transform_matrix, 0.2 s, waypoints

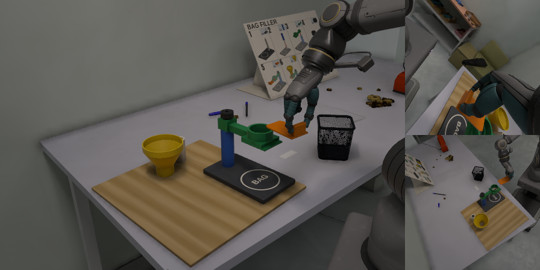R 296 -130 206, 3 -1 -100, 44 90 0, 17, tips 13 18 104, 13 59 105, 5 38 52. Base. Camera 84 578 532, 47 -77 -43, -86 -51 -5
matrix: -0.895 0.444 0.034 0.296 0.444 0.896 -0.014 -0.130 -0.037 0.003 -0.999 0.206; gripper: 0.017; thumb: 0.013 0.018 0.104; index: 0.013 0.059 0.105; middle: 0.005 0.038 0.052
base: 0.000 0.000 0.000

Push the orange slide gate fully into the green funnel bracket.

matrix: -0.946 0.323 0.034 0.288 0.322 0.946 -0.017 -0.143 -0.037 -0.005 -0.999 0.174; gripper: 0.002; thumb: 0.015 0.034 0.100; index: 0.015 0.043 0.101; middle: 0.005 0.037 0.053
